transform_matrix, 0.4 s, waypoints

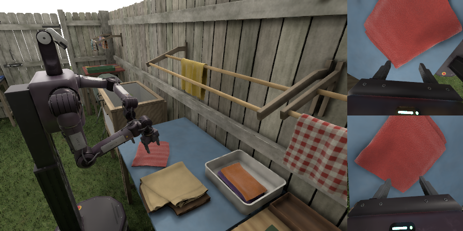R 484 -174 105, 21 7 -98, 93 30 22, 75. L 434 -19 106, 21 6 -98, -92 -31 -22, 75. Base. Camera 142 -1091 811, 43 79 -44, 88 -48 -1
right matrix: -0.312 0.927 0.209 0.484 0.950 0.304 0.070 -0.174 0.001 0.221 -0.975 0.105; gripper: 0.075
left matrix: 0.318 -0.924 0.210 0.434 -0.948 -0.312 0.065 -0.019 0.006 -0.220 -0.976 0.106; gripper: 0.075
base: 0.000 0.000 0.000

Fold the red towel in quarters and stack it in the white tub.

right matrix: -0.505 0.851 0.143 0.508 0.863 0.499 0.074 -0.169 -0.009 0.161 -0.987 0.102
left matrix: 0.506 -0.849 0.148 0.433 -0.862 -0.503 0.062 -0.034 0.022 -0.159 -0.987 0.103; gripper: 0.079
